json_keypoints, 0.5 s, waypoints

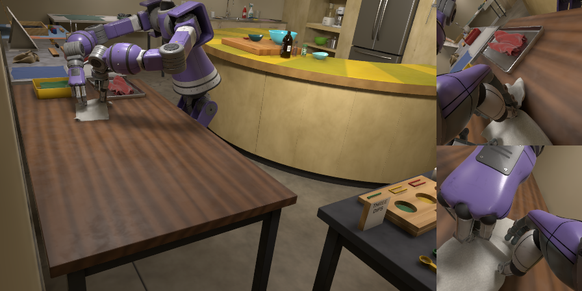R 502 131 924, -9 3 -100, 30 95 0, 44, tips 15 17 124, 24 77 125, 6 76 125, -10 40 66. L 427 148 934, 10 -3 -99, 31 95 0, 0, tips 15 -34 125, 23 -48 125, 8 -49 126, -10 -43 56. Base. Camera 786 1631 1409, -50 -76 -41, -85 52 8
{"right": {"points": [513.2, 127.5, 1043.1, 492.2, 99.8, 923.9, 511.5, 161.3, 923.6], "thumb": [14.9, 17.1, 124.3], "index": [24.1, 76.7, 125.5], "middle": [6.4, 76.4, 125.0], "ring": [-9.8, 40.1, 66.3]}, "left": {"points": [414.3, 152.4, 1053.7, 429.8, 157.9, 934.5, 423.5, 138.9, 934.4], "thumb": [14.8, -33.8, 125.2], "index": [23.0, -47.7, 124.7], "middle": [7.9, -48.9, 126.2], "ring": [-9.9, -42.7, 56.2]}, "base": [0.0, 0.0, 0.000]}

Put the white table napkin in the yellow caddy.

{"right": {"points": [507.2, 132.5, 1014.8, 489.3, 103.7, 895.2, 508.9, 166.3, 895.1], "thumb": [15.1, 16.5, 124.3], "index": [24.4, 76.8, 125.4], "middle": [6.4, 77.2, 125.0], "ring": [-9.8, 40.2, 66.4]}, "left": {"points": [414.4, 152.3, 1053.6, 429.8, 157.8, 934.3, 423.5, 138.8, 934.3], "thumb": [16.6, -50.3, 120.0], "index": [22.0, -44.7, 123.5], "middle": [5.9, -41.3, 122.3], "ring": [-9.9, -42.2, 56.3]}, "base": [0.0, 0.1, 0.000]}
